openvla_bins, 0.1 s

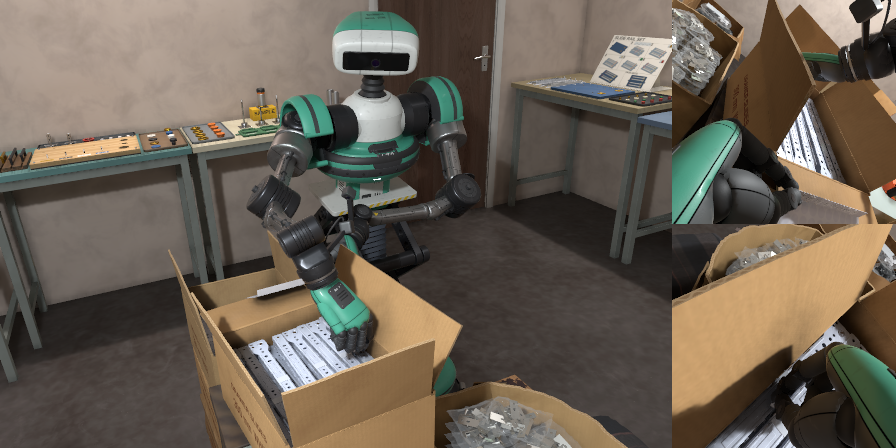R 24 213 994, -4 80 60, 76 41 -50, 0, tips 20 59 116, 22 66 127, 7 44 73, -10 41 66, -22 39 60. L -40 110 1156, -79 46 -41, -59 -39 70, 0, tips 17 -43 124, 18 -52 126, 7 -45 63, -10 -43 56, -22 -42 51. Base. Camera 1483, -5 -92 -40

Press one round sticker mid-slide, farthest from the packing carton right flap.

129 130 128 119 133 120 0 128 128 128 128 128 128 128 128 128 128 128 128 128 128 128 128 128 128 128 128 128 0 128 128 128 128 128 128 128 128 128 128 128 128 128 128 128 128 128 128
